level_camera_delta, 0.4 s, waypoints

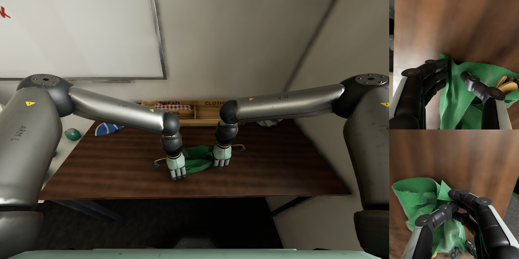R 116 568 327, 0 100 -1, 7 -1 -100, 0, tips 0 -2 143, 23 -1 144, 0 13 148, -23 0 143. L -84 598 299, 0 100 0, -30 0 95, 25, tips 0 21 144, 23 -21 146, 0 -21 146, -23 -22 146. Base. Head 0 46. Camera 616, 0 72 70, 100 0 0

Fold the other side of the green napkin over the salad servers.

R500500501500500500500t500511494i500500500m500485495r500500500 L499504501501500500485t500495498i500504499m500504499r500503499 B500500500
